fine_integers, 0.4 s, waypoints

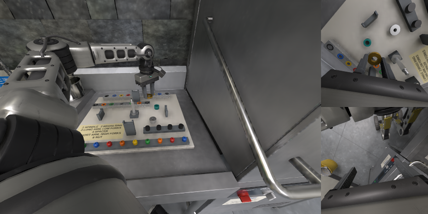R 210 -280 297, 0 0 -100, 0 100 0, 110. L 443 421 116, 1 0 -100, -99 11 -1, 36. Base. Head 40 38. Camera 106 55 418, 60 51 -62, 64 -77 0
21013,-28014,29715,4,-31412,-9,11000,44345,42110,11641,-20970,23319,-125,3613,0,0,0,6995,6645

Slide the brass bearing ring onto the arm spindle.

21000,-28011,29727,4,-31420,-7,11000,35840,44359,15903,-24469,19685,-38,2635,0,1,-2,6972,6636
